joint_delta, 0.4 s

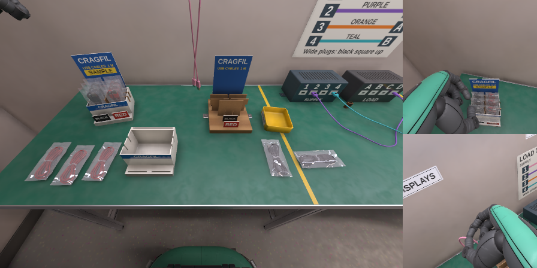R joints 138 29 -82 99 66 -82 133, 583 13 436, 56 61 -56, 74 -67 0, 0, tips 18 38 107, 19 50 109, 6 45 63, -10 43 55, -22 42 51. L joints 103 70 -48 107 72 -97 75, 547 338 320, 26 -34 -90, -78 -63 1, 5, tips 17 -32 107, 18 -61 108, 6 -44 74, -10 -40 66, -22 -39 59. Torso joints 154. Base. Head 0 35. Camera 192 2 389, 65 0 -76, 0 -100 0

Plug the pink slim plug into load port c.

R500504501502501501499500t501510494i502489492m500500500r500500500l500500500 L501498499501498497502501t501500500i500499500m500500500r500500500l501500500 B498415501
